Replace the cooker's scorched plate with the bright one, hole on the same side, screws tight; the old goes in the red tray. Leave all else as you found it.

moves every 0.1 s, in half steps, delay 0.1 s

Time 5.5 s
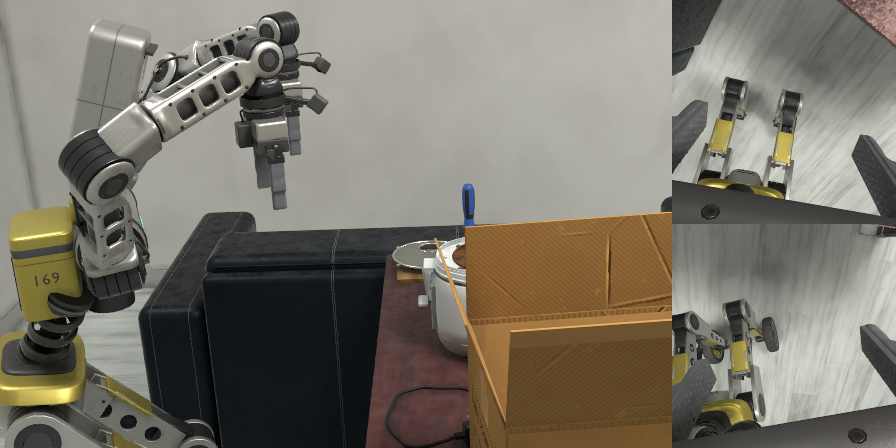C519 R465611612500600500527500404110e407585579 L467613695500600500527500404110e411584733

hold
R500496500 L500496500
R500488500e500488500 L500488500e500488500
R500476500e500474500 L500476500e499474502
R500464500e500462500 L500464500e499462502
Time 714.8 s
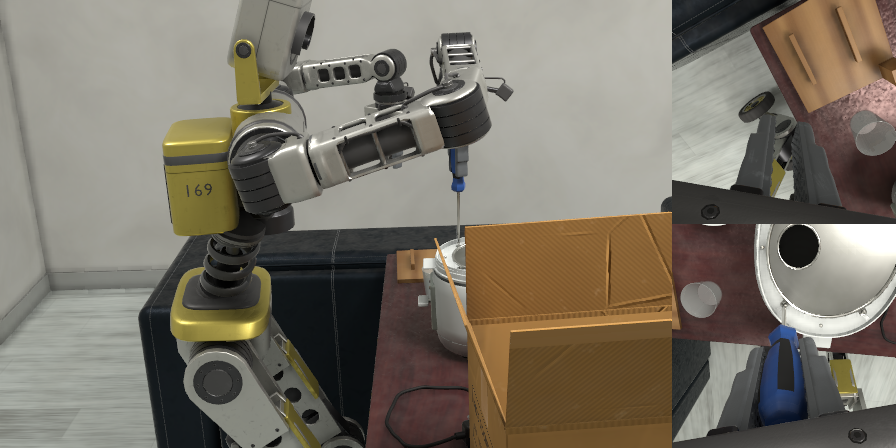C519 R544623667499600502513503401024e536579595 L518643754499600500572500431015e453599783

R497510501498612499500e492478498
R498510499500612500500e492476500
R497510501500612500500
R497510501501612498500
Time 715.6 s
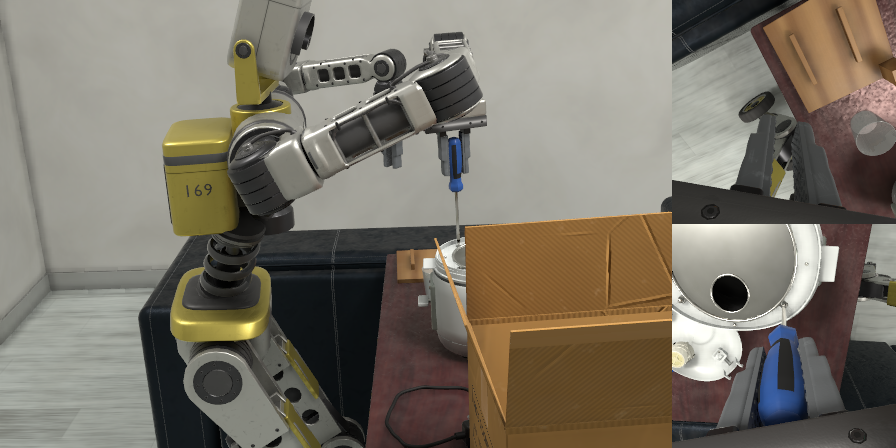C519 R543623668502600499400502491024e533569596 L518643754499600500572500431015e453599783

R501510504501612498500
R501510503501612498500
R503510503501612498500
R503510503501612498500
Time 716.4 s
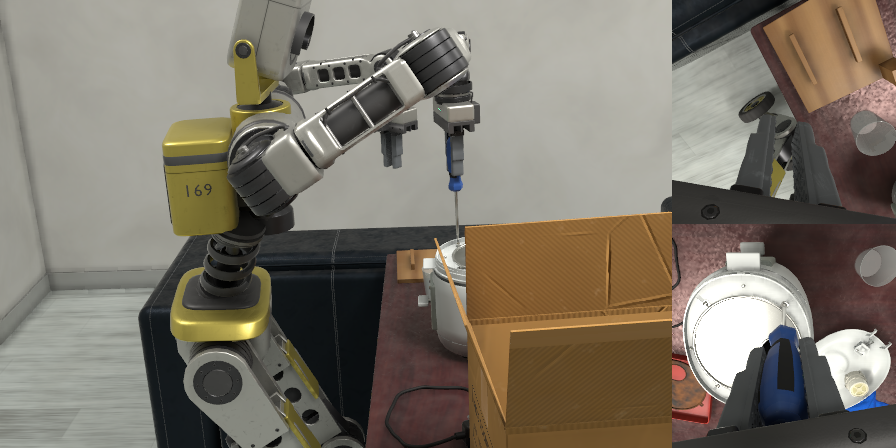C519 R543623669500600497495503600024e529561600 L518643754499600500572500431015e453599783

R506512502498612499500
R504512499499612497500
R504512499501610498500
R505512497501600498500e481474509
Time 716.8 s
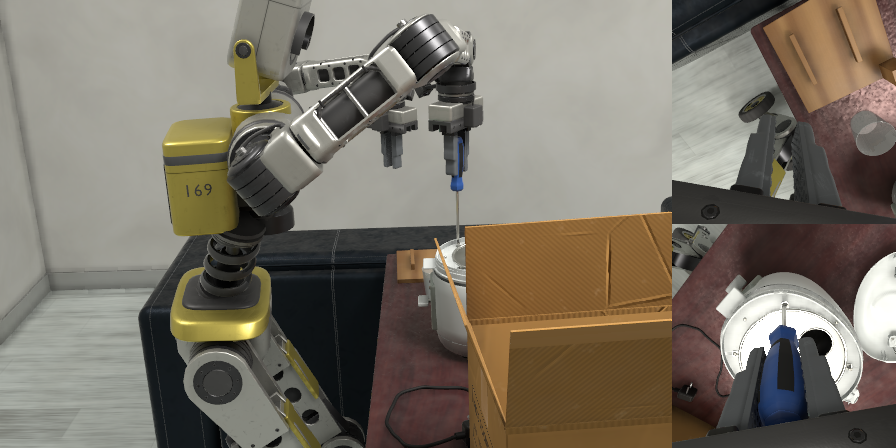C519 R544623669498600498575503566024e525555602 L518643754499600500572500431015e453599783

R504512499500582500500e474470515
R503512499498550499500
hold
hold
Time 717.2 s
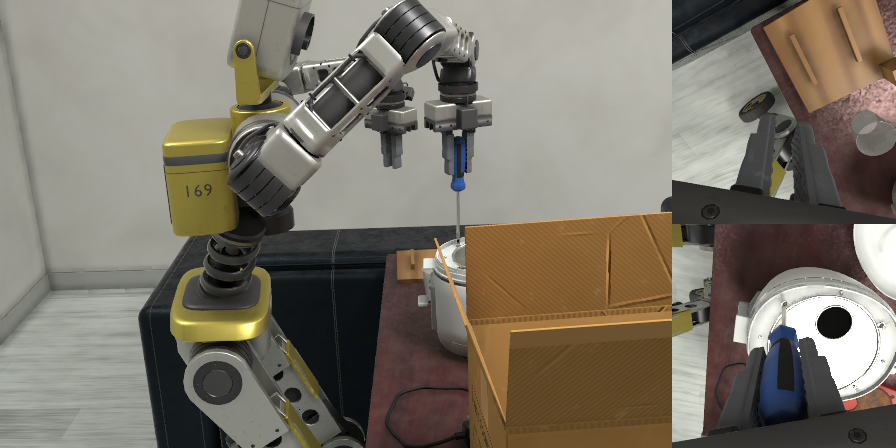C519 R544623669497600498594503533024e521551604 L518643754499600500572500431015e453599783

hold
R503504499500492500500
R501498498500476500500
R501496498502450501500
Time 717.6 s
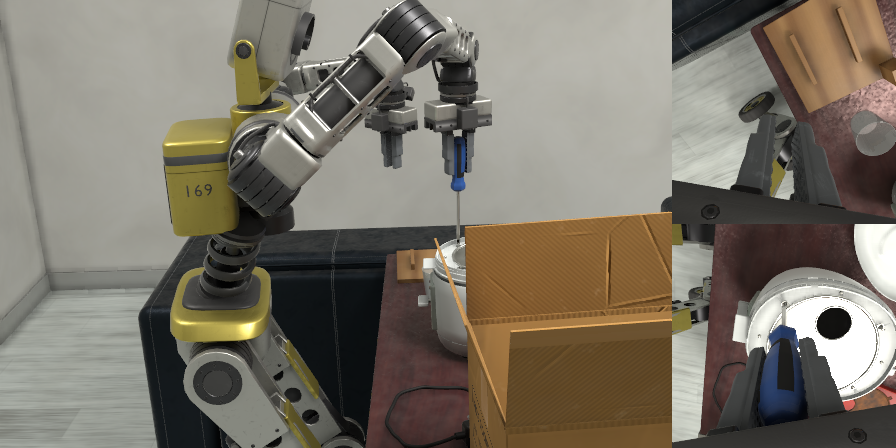C519 R544623669497600498591503541024e521551604 L518643754499600500572500431015e453599783

R500496500502424501500
R498498499504404501500
R498500499504392501500
R499500497504388501500
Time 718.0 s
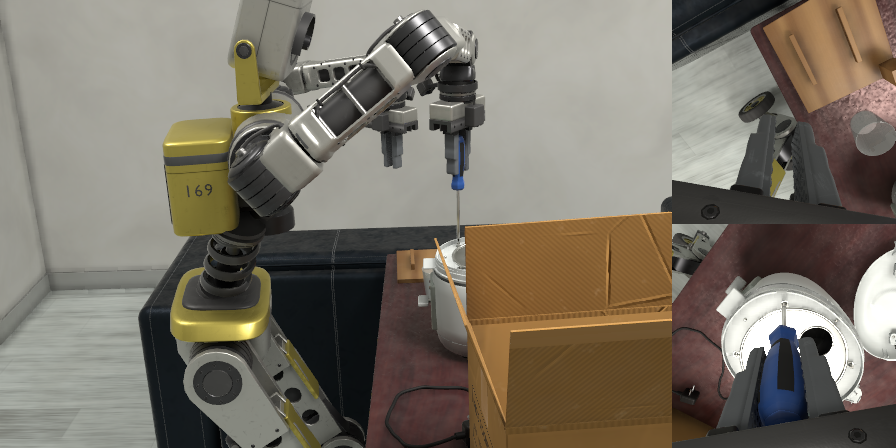C519 R544623669497600499546502589024e526556601 L518643754499600500572500431015e453599783

R501500498504388501500
R501500496504388501500
R501500496504386501500
R501502498504386499500e513524492
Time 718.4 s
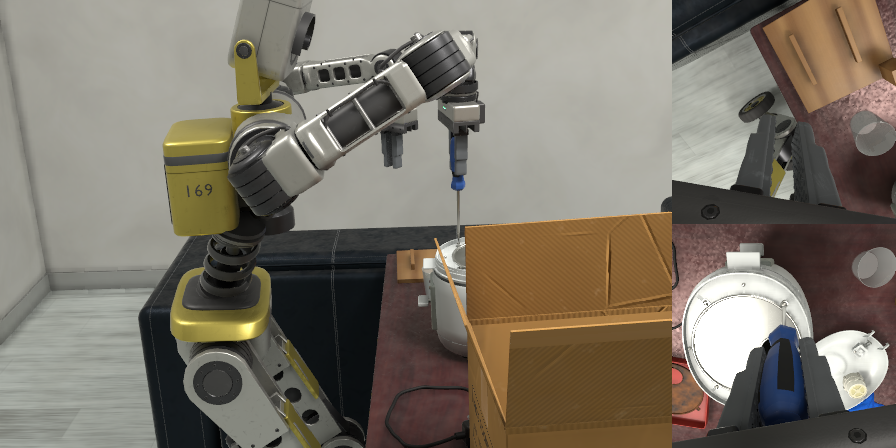C519 R544623668497600499475500597024e529561598 L518643754499600500572500431015e453599783

R501502498504386499500
R501500498504386501500
R501498498504388501500
R501500498504388499500
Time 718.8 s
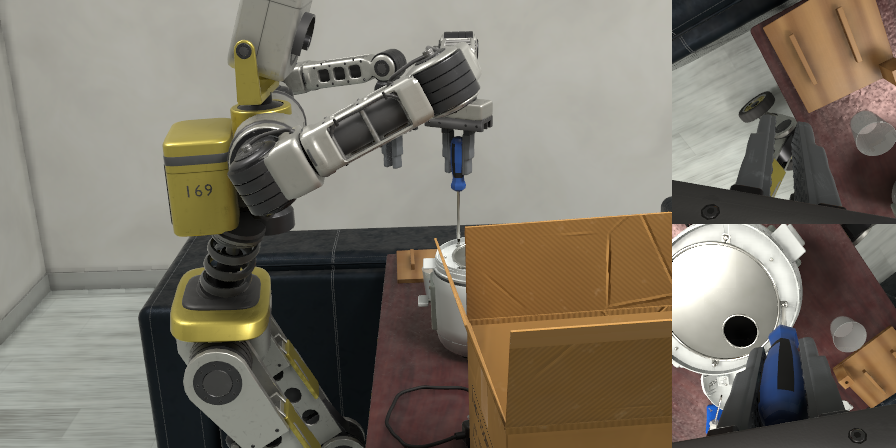C519 R544623668497600500411497545024e532567597 L518643754499600500572500431015e453599783

R501500498504386499500
R501500498504386499500e508518496
R503500499504386499500
R503500499503386497500
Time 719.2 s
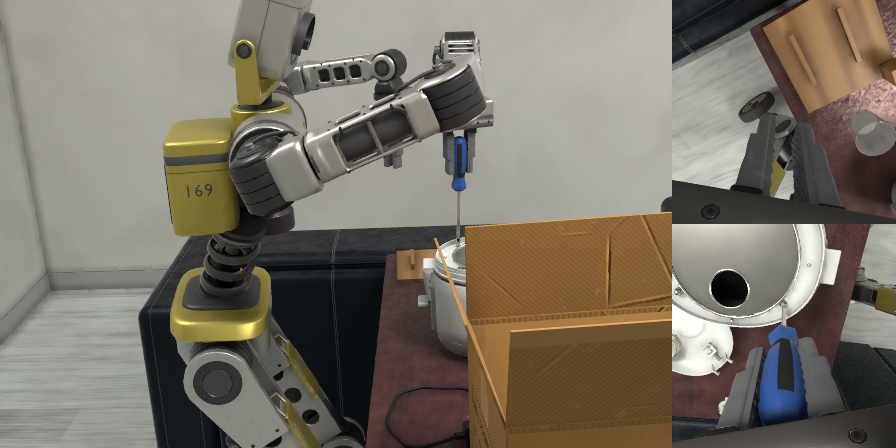C519 R544623667497600501407498463024e534572595 L518643754499600500572500431015e453599783

R500502500503388497500
R500500500503388499500
R499500502503386499500
R499500502503386499500
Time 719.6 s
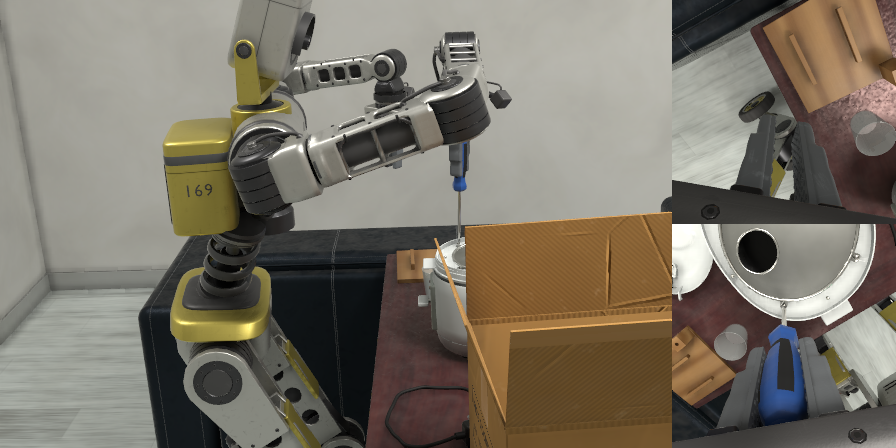C519 R545623667498600502466501406024e536577595 L518643754499600500572500431015e453599783

R499500502503386499500e504514501
R500500500503386499500
R500500500503388497500
R499500502503400497500
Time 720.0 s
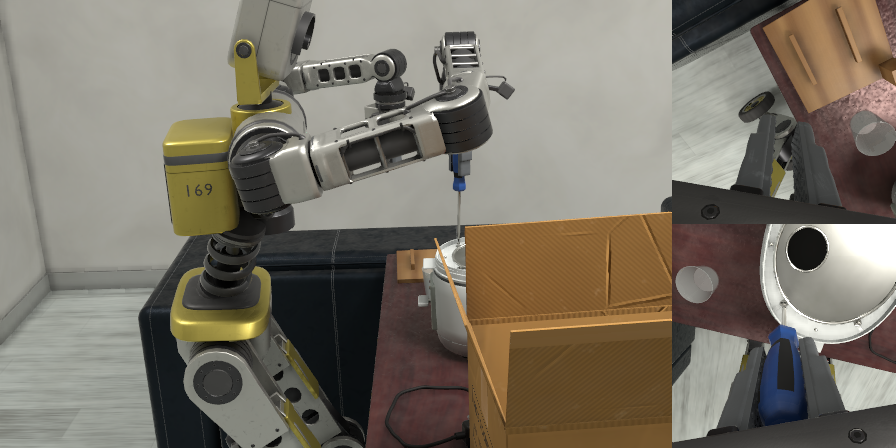C519 R544623667498600502548503412024e537581596 L518643754499600500572500431015e453599783

R497502501503418499500
R499504502500452500500
R500506500500482500500
R500508500
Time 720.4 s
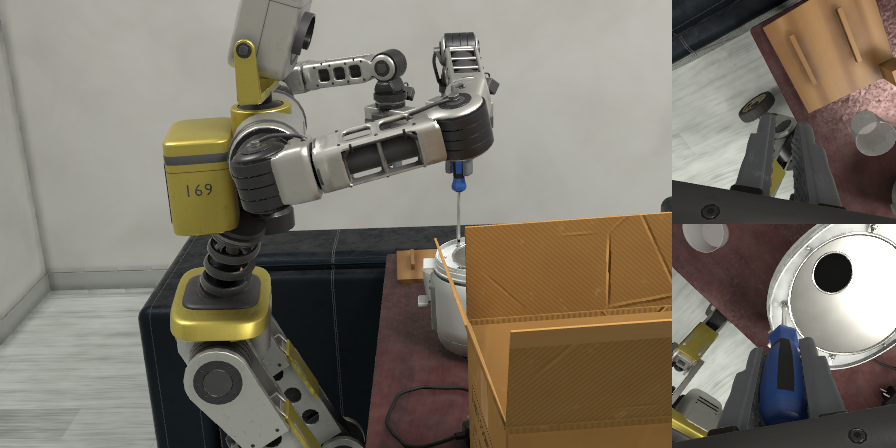C519 R544623668498600502583503445024e538584596 L518643754499600500572500431015e453599783

R500510500
hold
R500512500
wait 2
R500512500499514502500
R499512502498524499500
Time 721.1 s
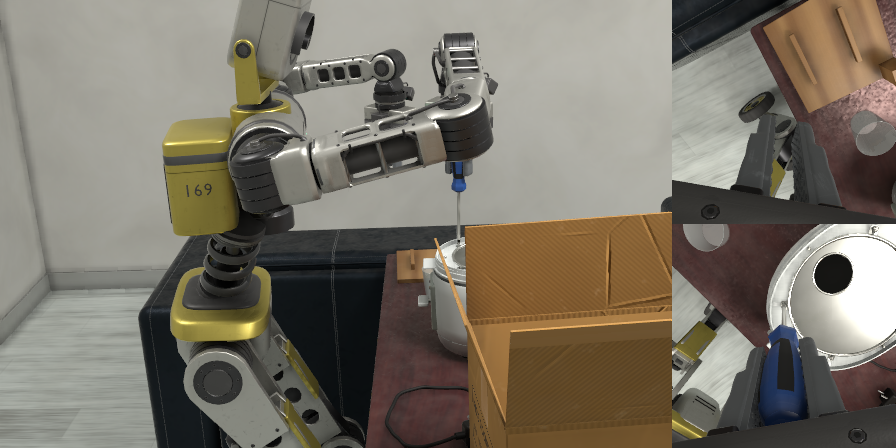C519 R544623668498600502584503446024e538584596 L518643754499600500572500431015e453599783

R496512507493520496500
R492512512490514493500
R493512508491530495500
R499512502499556497500
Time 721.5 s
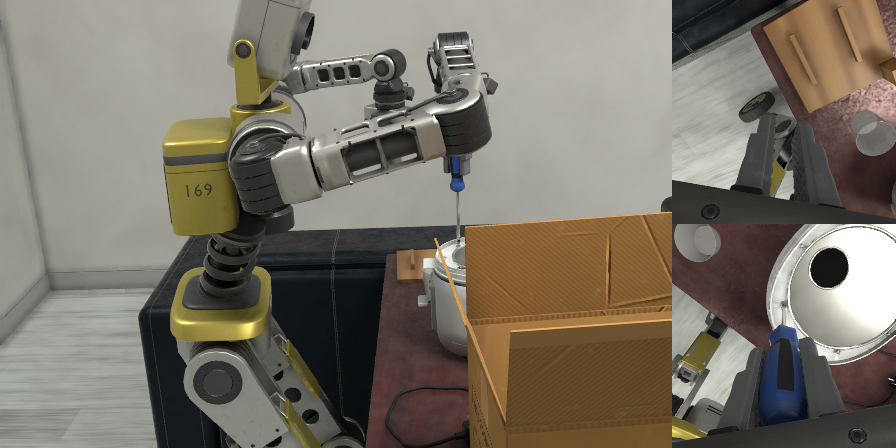C519 R543623669501600498576498435024e537582599 L518643754499600500572500431015e453599783

R505512491508570502500
R509512486513578506500e501502465
R505512489509592505500e498494472
R501512496502604501500
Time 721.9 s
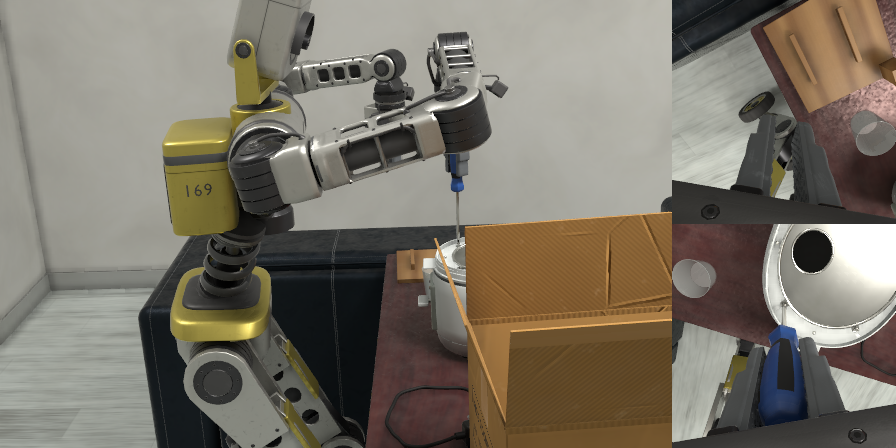C519 R544623668500600501539501408024e537581596 L518643754499600500572500431015e453599783

R498512499498610499500
R498512499498612499500
R498512499500612500500
R497512501500612500500
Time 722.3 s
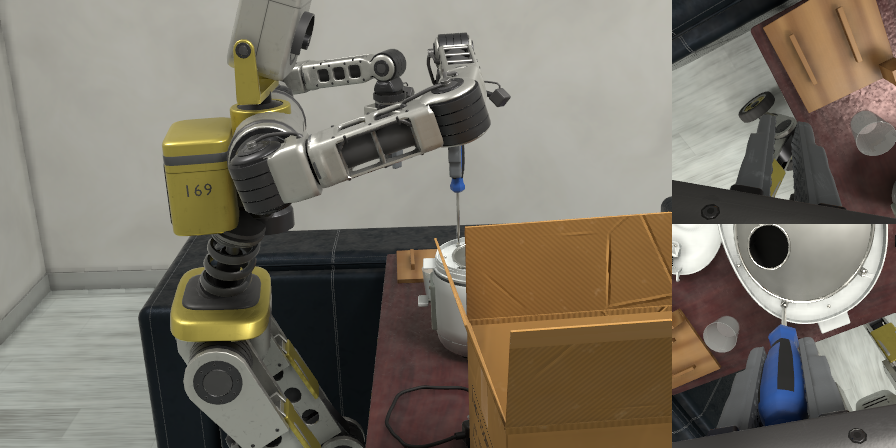C519 R543623667501600502464502407024e536578595 L518643754499600500572500431015e453599783

R497512501500612500500
R499512502500612500500e492478504
R499512502500614500500e492476506
R499512502500614500500e492478506
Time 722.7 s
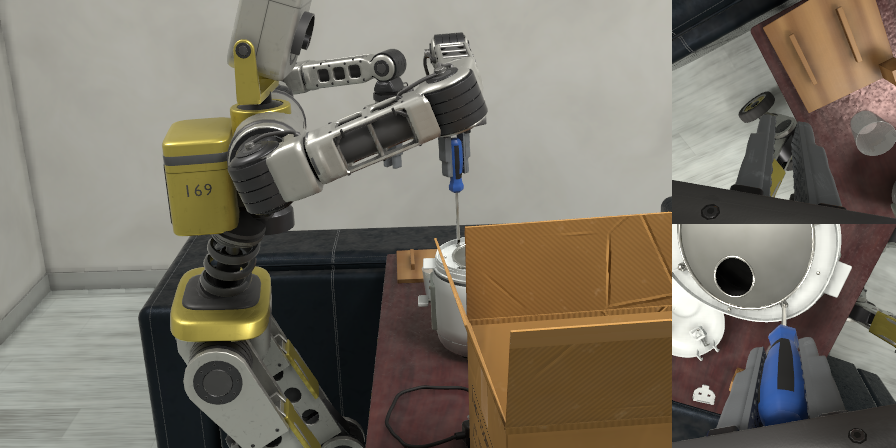C519 R543623667502600500408502461024e535573596 L518643754499600500572500431015e453599783

R499512504500612500500
R501512504500612500500
R501512504500612500500
R501512503500612500500
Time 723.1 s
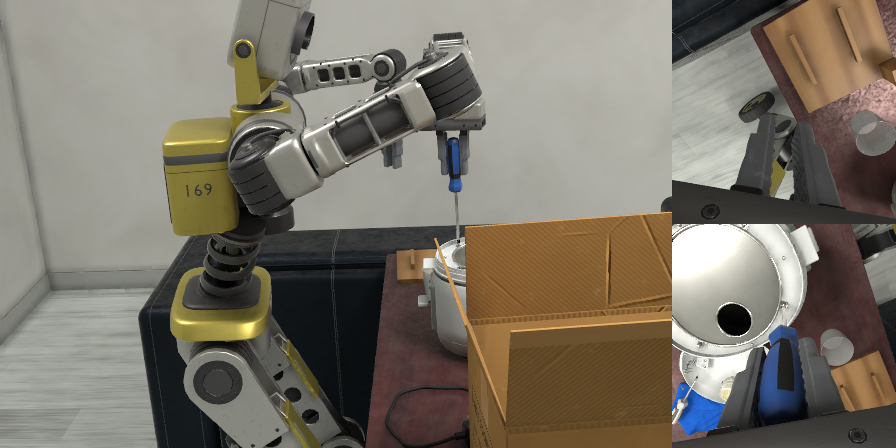C519 R542623668502600498408502540024e533568597 L518643754499600500572500431015e453599783

R501512503501612498500
R503512503500614500500
R503512503500614500500e486476510
R504512501498612499500
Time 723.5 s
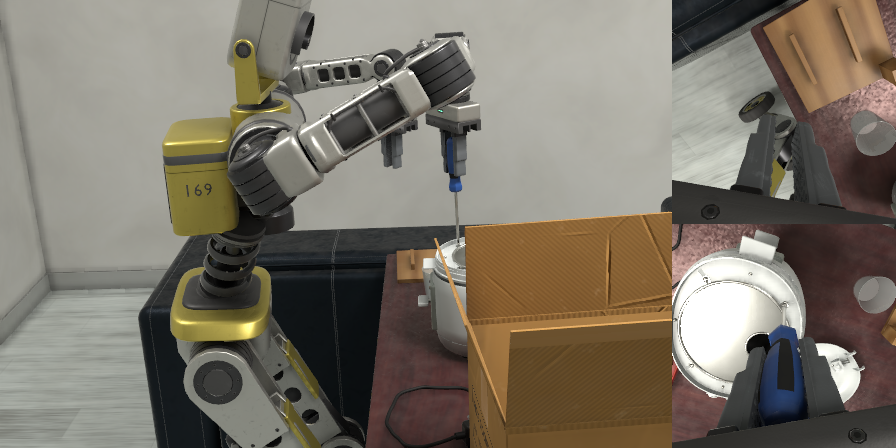C519 R543623669500600497476503597024e530562600 L518643754499600500572500431015e453599783

R504512501498612499500
R504512499500612500500
R504512499501612498500
R504512499499610497500
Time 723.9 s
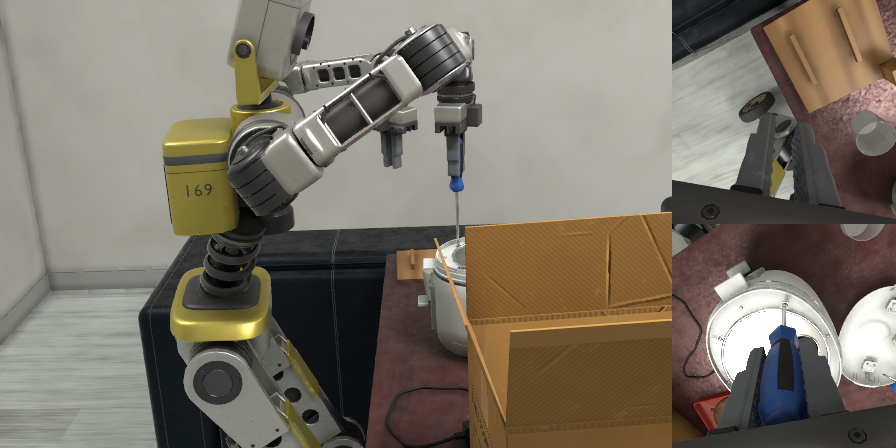C519 R543623669498600497544503590024e528559601 L518643754499600500572500431015e453599783

R504512499498598499500
R503512499500582500500
R503512499500550500500
hold
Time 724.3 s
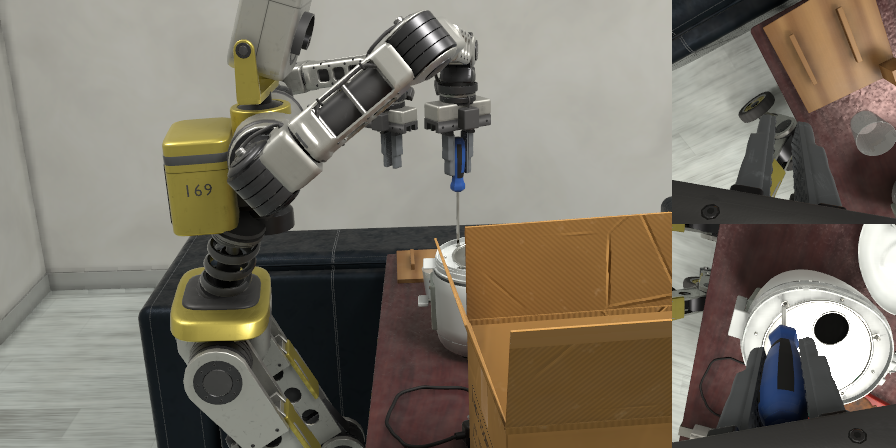C519 R544623669497600499593503536024e524554602 L518643754499600500572500431015e453599783

hold
hold
R501504498500492500500
R501498498500478500500
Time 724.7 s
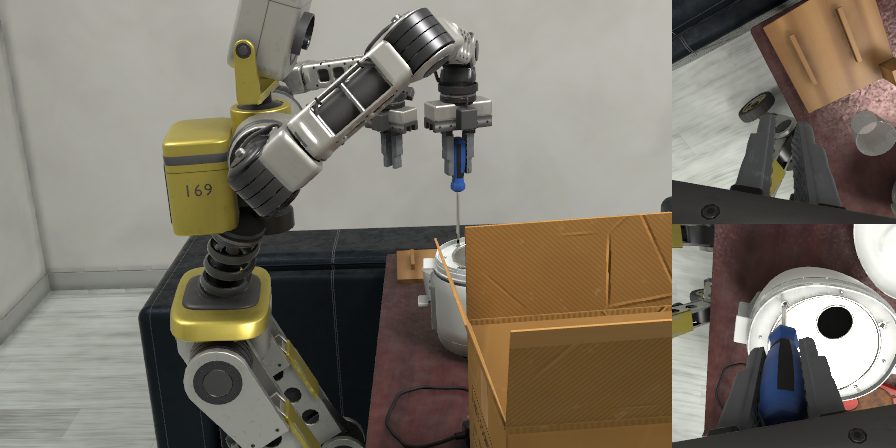C519 R544623669497600499594503534024e524554602 L518643754499600500572500431015e453599783

R501496498502450501500
R498496499502424501500
R498498499504404501500
R500500500504392501500
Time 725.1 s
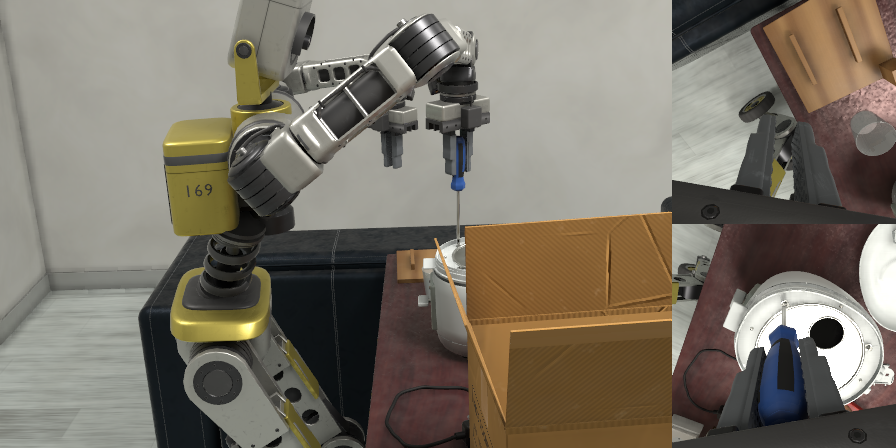C519 R544623669497600498577503564024e526556601 L518643754499600500572500431015e453599783

R501500498504388501500e516524490
R501500496504388501500
R499500497504388501500
R499502497504386501500
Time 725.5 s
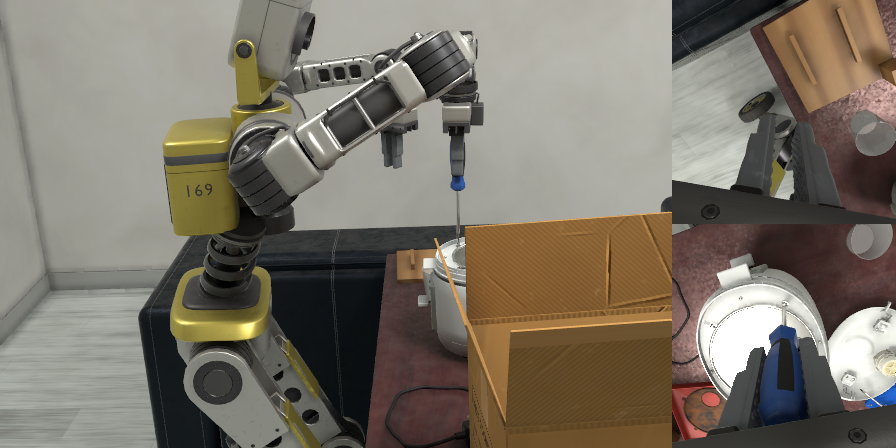C519 R544623668497600499495501600024e530564598 L518643754499600500572500431015e453599783

R501500498504386499500
R501500496504388499500
R501500496504388501500
R503500499504386501500e509520499
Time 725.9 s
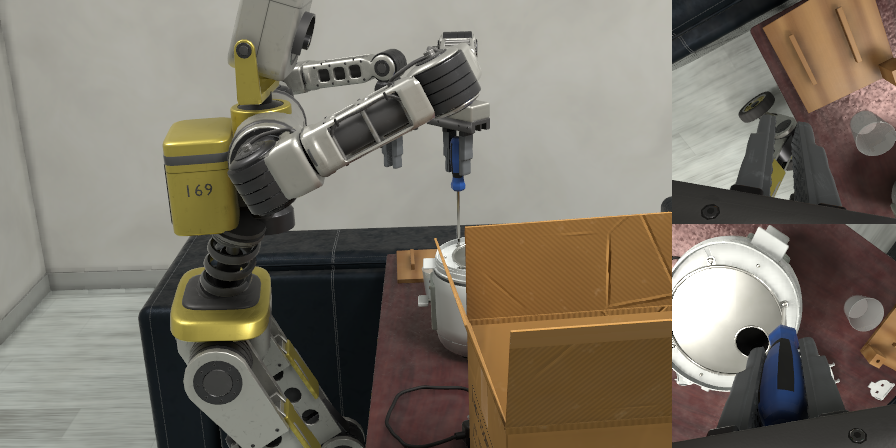C519 R544623668498600500429498571024e533568596 L518643754499600500572500431015e453599783

R503500499504386499500
R502500501504386499500
R501502498504386499500
R500500500504386499500
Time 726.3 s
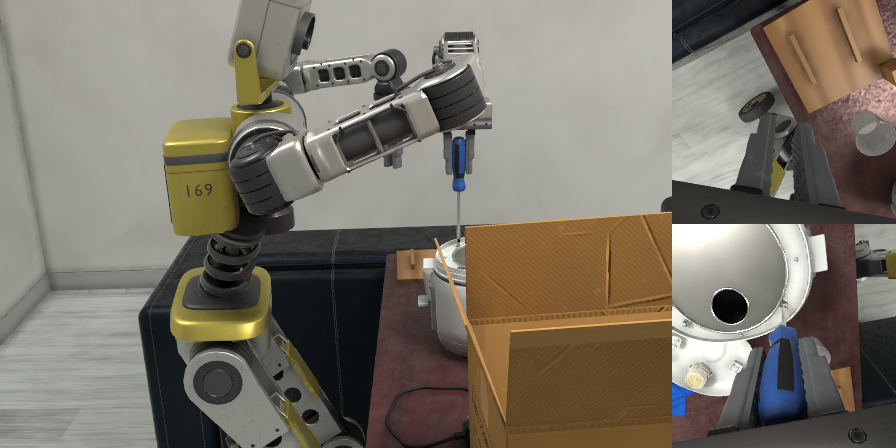C519 R544623667497600501401497483024e535575596 L518643754499600500572500431015e453599783

R500500500503388499500
R500500500503388499500
R502500501505386497500
R502500501505386497500e504514499
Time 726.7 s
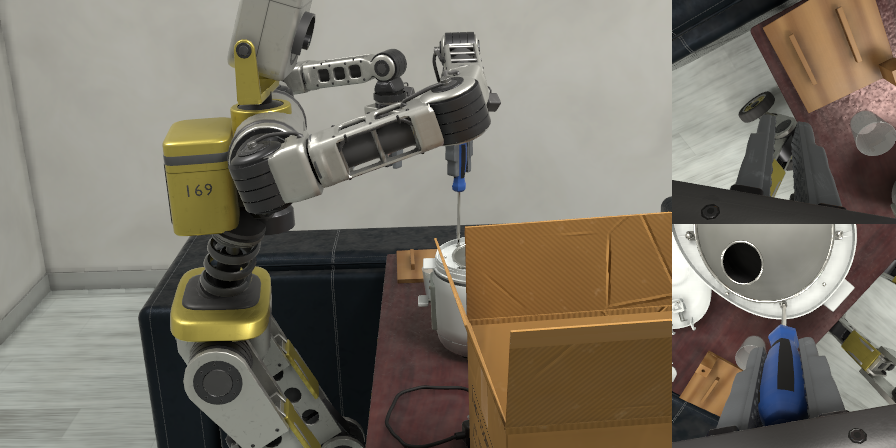C519 R544623667497600501438499421024e536578596 L518643754499600500572500431015e453599783

R500500500503386499500
R499500502503386499500
R499500502503386497500
R497500501503390497500
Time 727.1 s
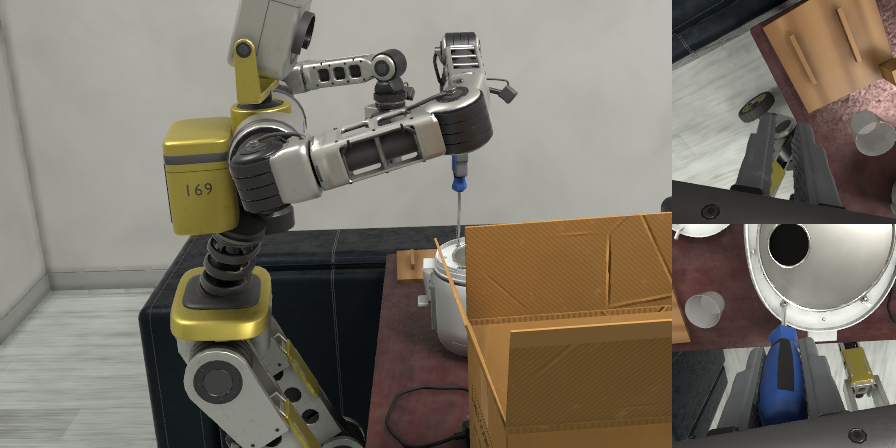C519 R544623667497600502518503402024e537582596 L518643754499600500572500431015e453599783

R497500501503400499500
R500502500501418498500
R500504500501452498500
R499504502500482500500
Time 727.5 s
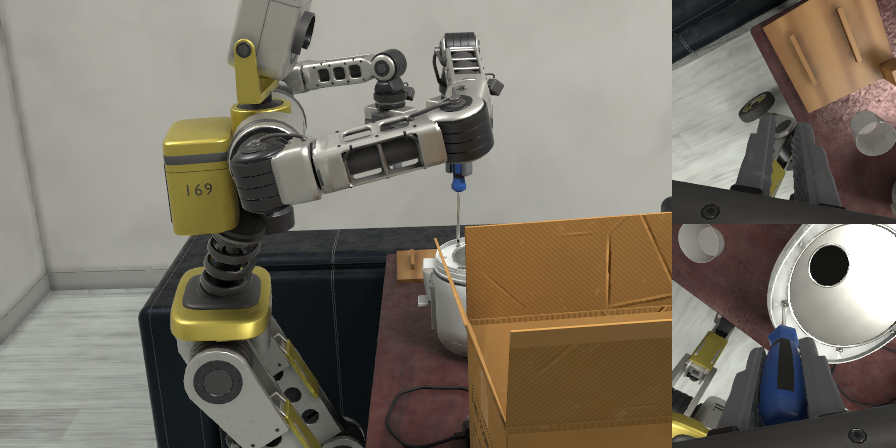C519 R544623667498600502582503442024e538585597 L518643754499600500572500431015e453599783

R500506500
R500510500
hold
hold
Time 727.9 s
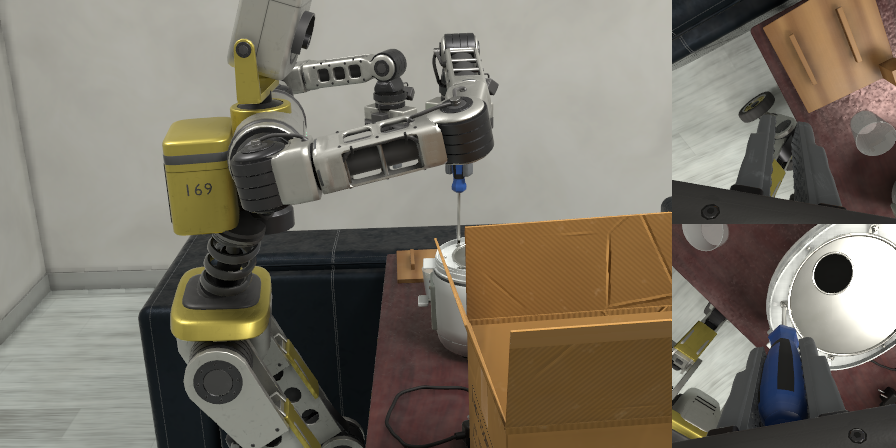C519 R544623668498600502584503445024e538585597 L518643754499600500572500431015e453599783

R500510500500526500500
R499510502498548499500
R496510507495538496500
R492510512490518493500e495482522
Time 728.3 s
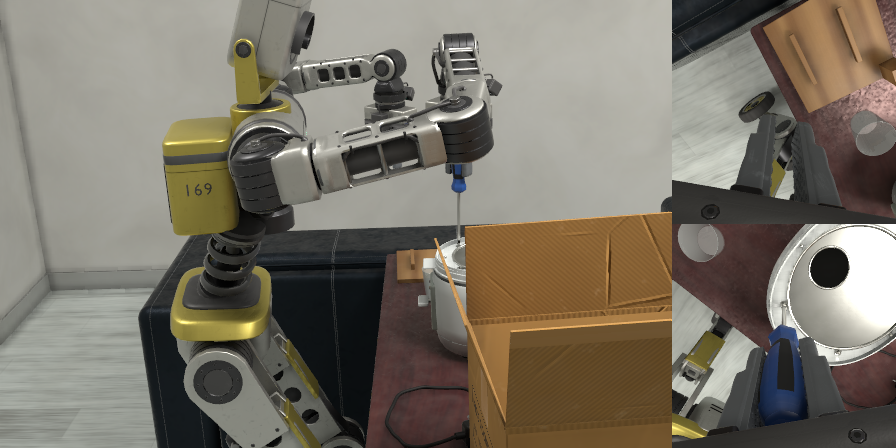C519 R544623668498600502573502432024e538585597 L518643754499600500572500431015e453599783

R493510510491518495500e493472517
R497510503498532499500e494474500
R505510491507552504500e497488476
R509510486513572506500
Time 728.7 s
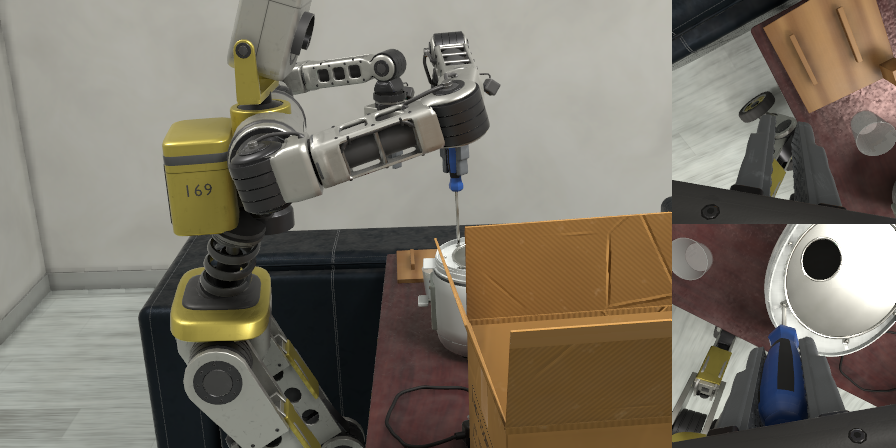C519 R543623669502600496560496420024e537579600 L518643754499600500572500431015e453599783

R505510489509590505500
R499510496502604501500
R496512499498610499500
R496512499498610499500
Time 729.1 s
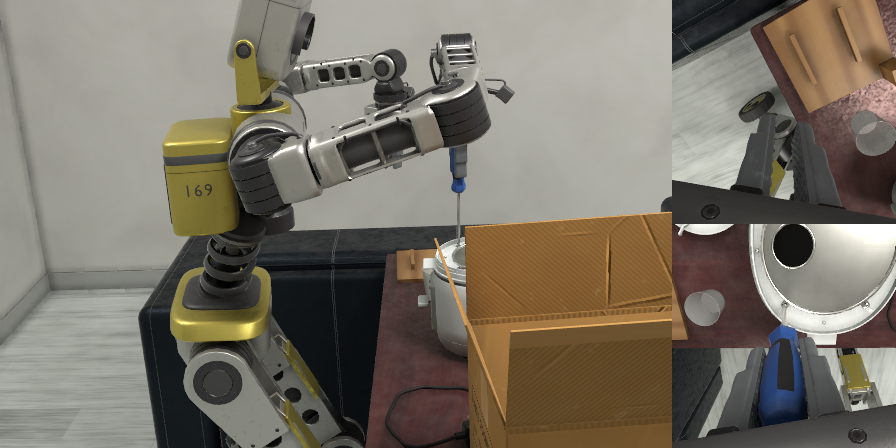C519 R544623667501600502493502400024e536576595 L518643754499600500572500431015e453599783

R498512499499610502500e494480500
R498512499499610502500e493478502
R496512501499612502500e492480504
R496512501500612500500
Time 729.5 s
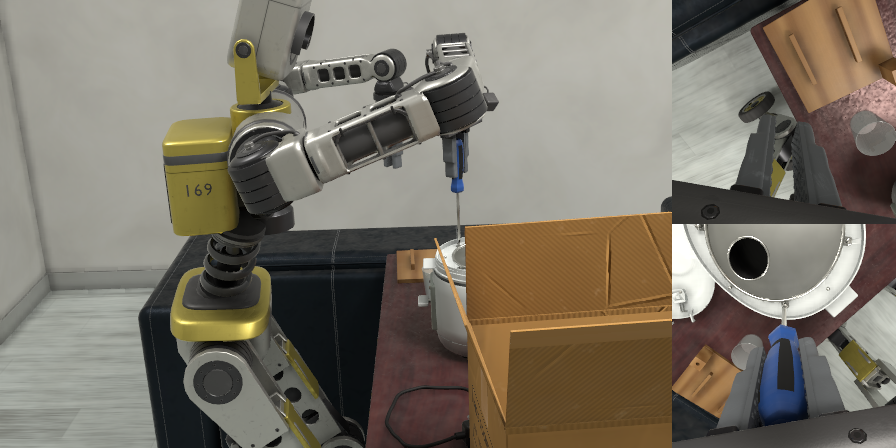C519 R543623667502600501423502436024e534571595 L518643754499600500572500431015e453599783

R497512501500612500500e496490507
R499512502499612502500
R499512502499610502500
R499512504500610500500
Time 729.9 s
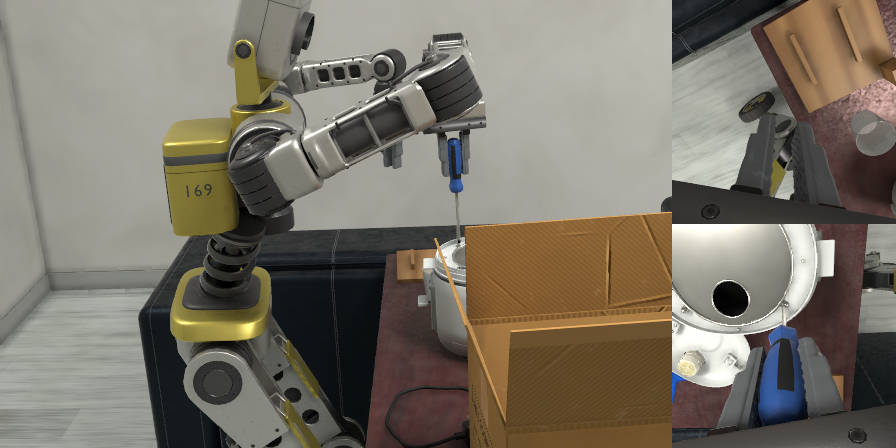C519 R543623668502600499401502512024e533568597 L518643754499600500572500431015e453599783

R499512504500612500500
R501512504500612500500
R501512503500610500500
R501512503500610500500
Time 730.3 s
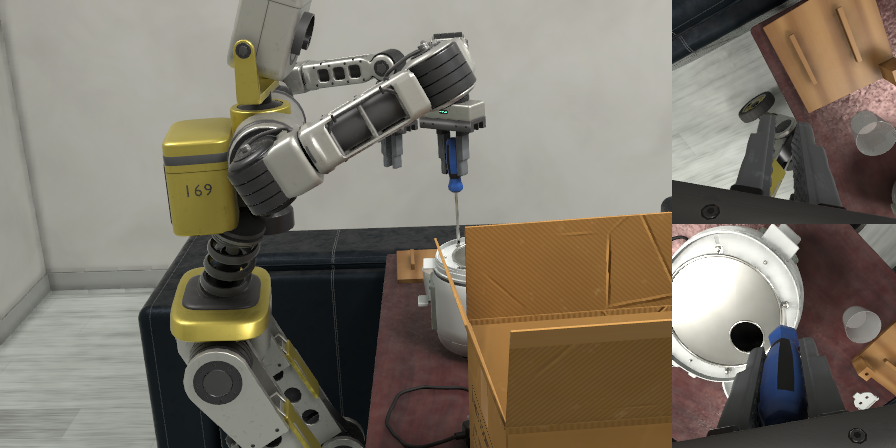C519 R542623668502600497432503574024e531564599 L518643754499600500572500431015e453599783

R503512503500610500500e487478508
R503512503501612498500e484476510
R504512501501612498500e485478508
R504512501501610498500e486478506
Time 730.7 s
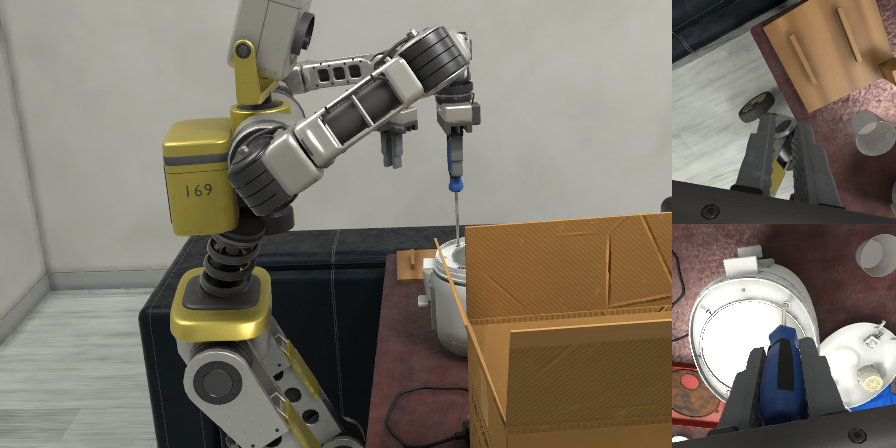C519 R543623669499600496506504600024e528559601 L518643754499600500572500431015e453599783

R506512502501610498500e486478506
R506514500501608498500e483478507
R504514499501598498500e483478507
R504514499501580498500e480476511
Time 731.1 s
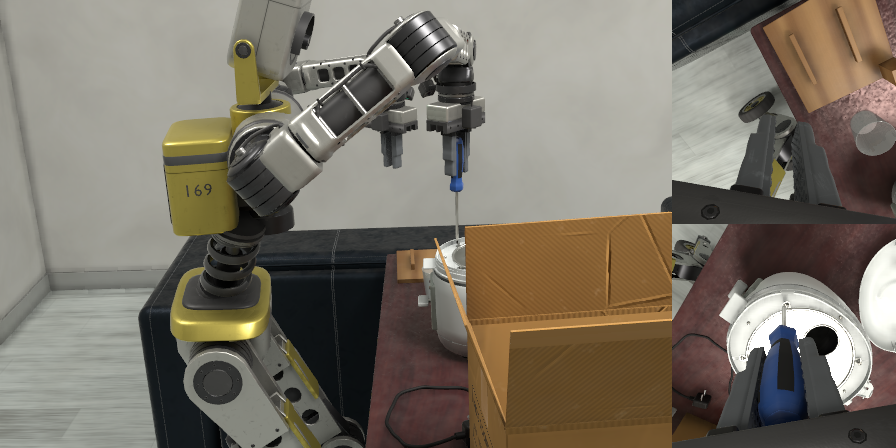C519 R543623669497600497576504565024e524554603 L518643754499600500572500431015e453599783

R504514499501548498500e485482508
hold
hold
R503506499501492498500
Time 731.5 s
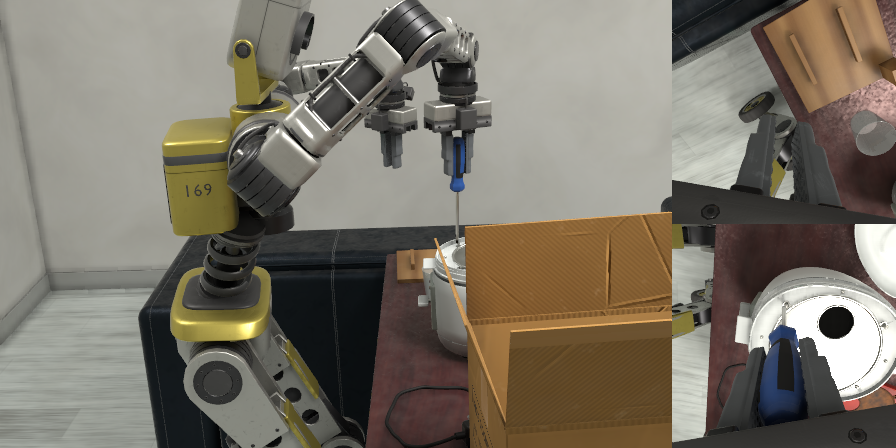C519 R544623669497600499594504533024e521551604 L518643754499600500572500431015e453599783

R503498499501476498500
R503498499502448501500
R500498500502424501500
R498498499502404501500
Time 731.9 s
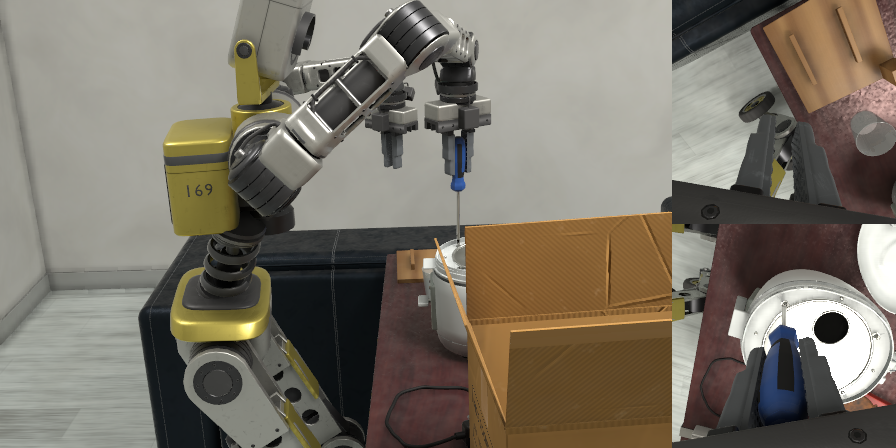C519 R544623669497600499586503551024e522552603 L518643754499600500572500431015e453599783

R499500497504392501500
R499500497504388501500
R499500497504388501500
R501500498504388501500
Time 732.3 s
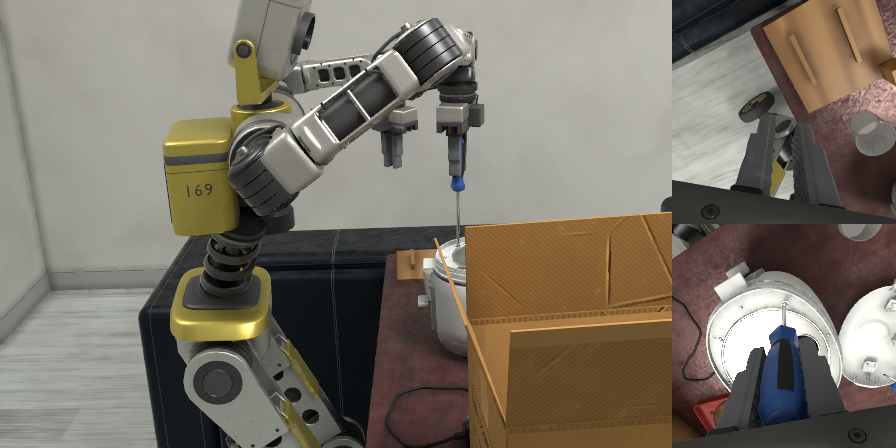C519 R544623668498600499516501599024e528560599 L518643754499600500572500431015e453599783

R501500498504388501500
R501500498504386501500e513524492
R501500496504386501500
R501500496504386499500
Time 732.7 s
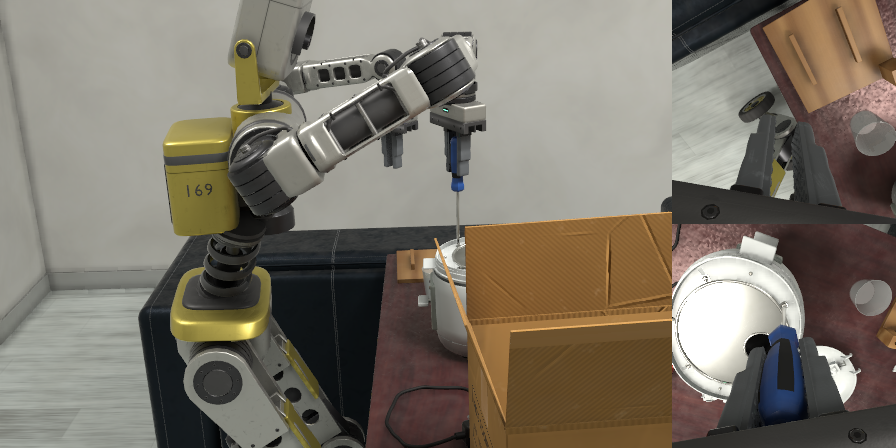C519 R544623668497600499445499584024e531564598 L518643754499600500572500431015e453599783

R503500499504386499500
R502500501504388499500
R500500500504388499500
R501500498504386499500e508520496
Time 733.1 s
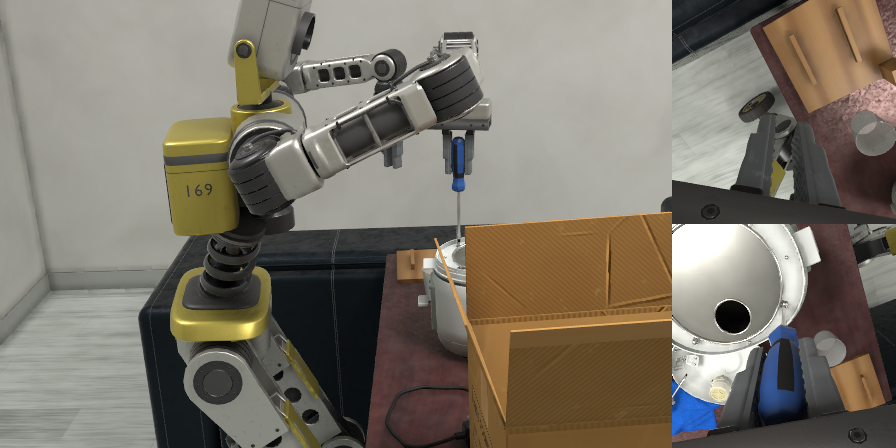C519 R544623668498600501401498515024e534570596 L518643754499600500572500431015e453599783

R503500499503386499500
R503500499503386499500
R500502500504386499500
R500500500504388499500
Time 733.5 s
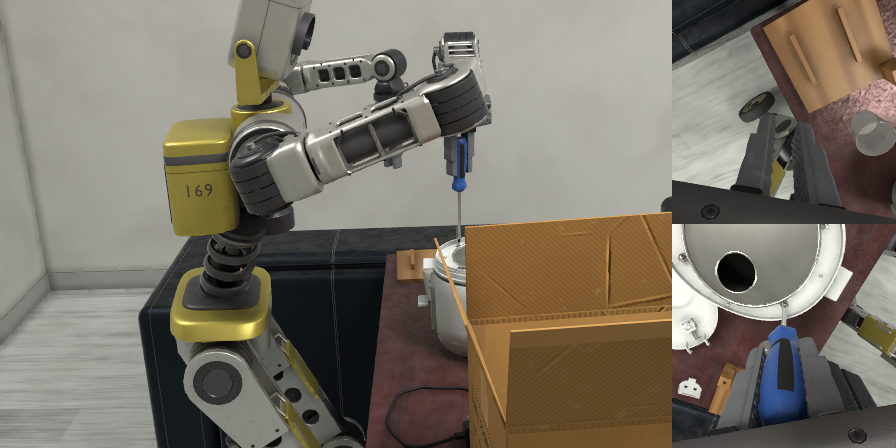C519 R544623667498600501431499428024e536576595 L518643754499600500572500431015e453599783

R500500500503388499500
R499500502503386497500e505516504
R499500502503386497500
R499500502503386499500
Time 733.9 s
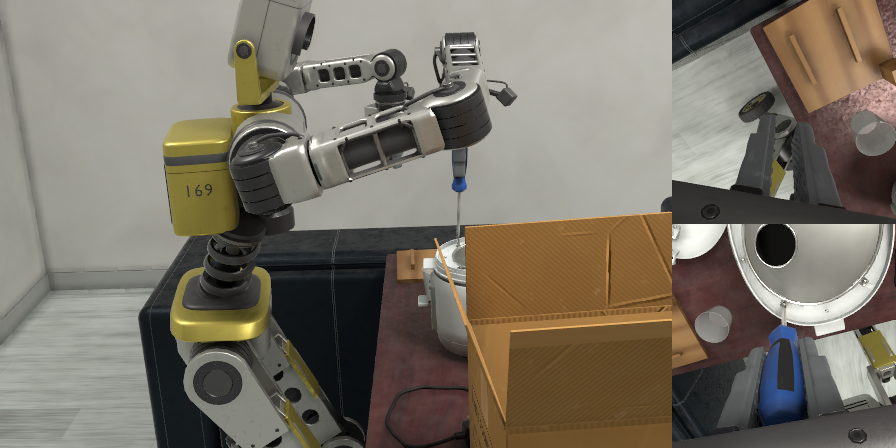C519 R544623667498600502507502400024e537580596 L518643754499600500572500431015e453599783

R499502502503388499500
R499500502503400499500
R498502499503418499500
R500504500501452498500
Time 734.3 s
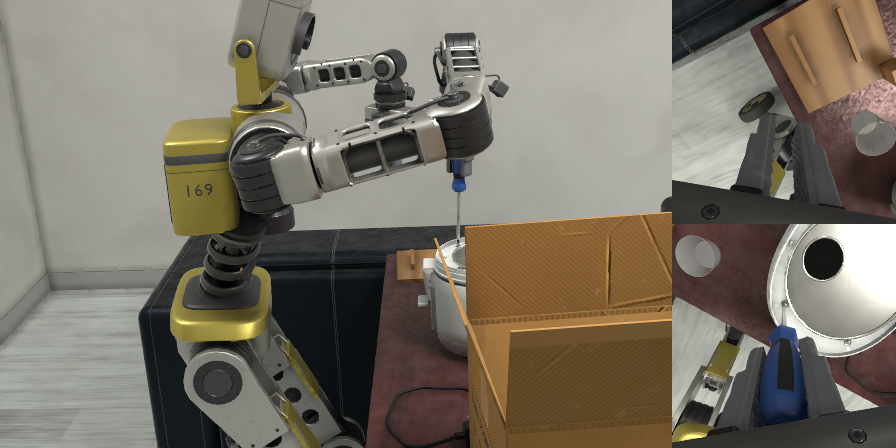C519 R544623668497600502575504434024e538584597 L518643754499600500572500431015e453599783

R500506500501482498500
R500508500
R500510500
R500512500
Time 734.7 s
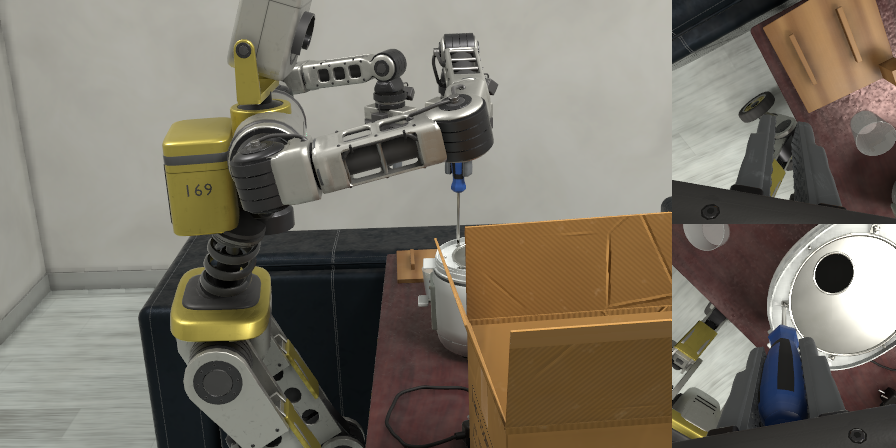C519 R544623668498600502584503446024e538584596 L518643754499600500572500431015e453599783

hold
hold
R502504501e499494497
R502498501
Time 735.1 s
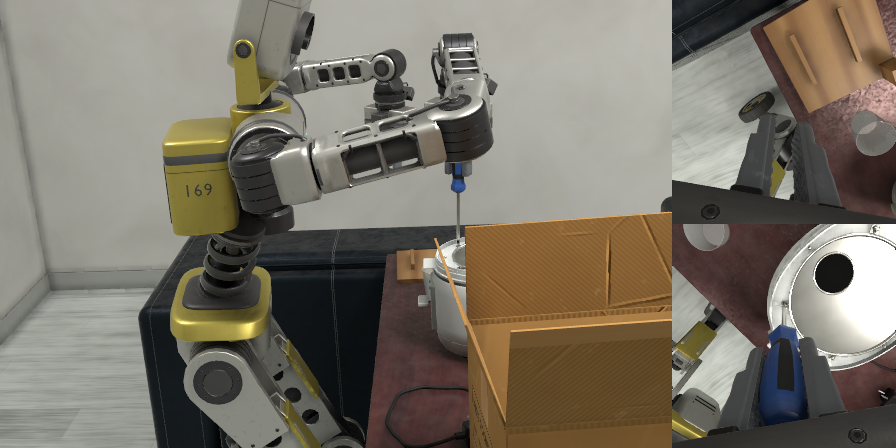C519 R544623668498600502584503446024e538584596 L518643754499600500572500431015e453599783

hold
R502502501
R500508500
R500510500
hold
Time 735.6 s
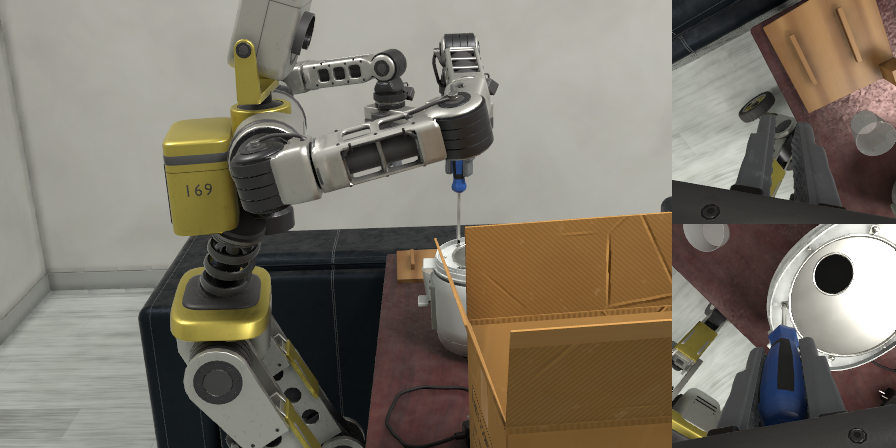C519 R544623668498600502584503445024e538583596 L518643754499600500572500431015e453599783

hold
R502510501499532502500
R499510502497558501500
R496510507493544496500
